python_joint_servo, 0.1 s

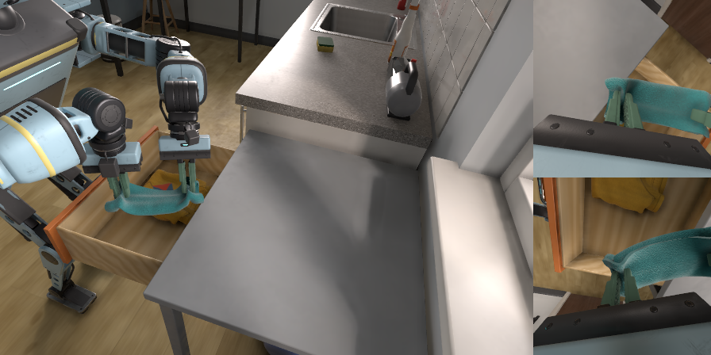R joints 125 35 -86 108 -89 97 -44, 491 -144 878, 2 -5 -100, 89 45 0, 9. L joints 118 6 -79 69 -98 72 -1, 624 -76 880, 20 -39 -90, -89 -46 0, 8. Torso joints 316. Base. Camera 931 -570 1437, -17 72 -67, 95 30 8
right.servo_j([2.181, 0.610, -1.500, 1.885, -1.555, 1.689, -0.760])
right.gripper.move(0.009)
left.servo_j([2.067, 0.111, -1.378, 1.208, -1.702, 1.259, -0.019])
left.gripper.move(0.008)
torso.move(0.316)
base.move(0.000, 0.000, 0.000)

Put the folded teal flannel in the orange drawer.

right.servo_j([2.171, 0.605, -1.502, 1.937, -1.554, 1.688, -0.608])
right.gripper.move(0.001)
left.servo_j([2.053, 0.107, -1.372, 1.215, -1.676, 1.262, -0.109])
left.gripper.move(0.004)
